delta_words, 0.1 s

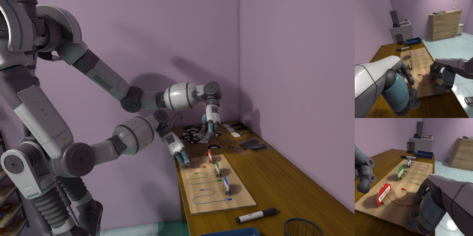R 12 528 1026, 45 89 5, 10 1 -100, 13, tips 25 33 133, 26 78 135, 9 54 92. L 93 441 1098, -36 93 -10, -26 1 97, 5, tips 24 -40 133, 27 -76 135, 8 -55 93. Base. Camera 535, -2 28 96, 100 8 0

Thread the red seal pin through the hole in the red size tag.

R up 1 tipaway 0 close 1t499501500i500500500m500500500 L right 0 close 1t500499500i500500500m500500500 B500500500
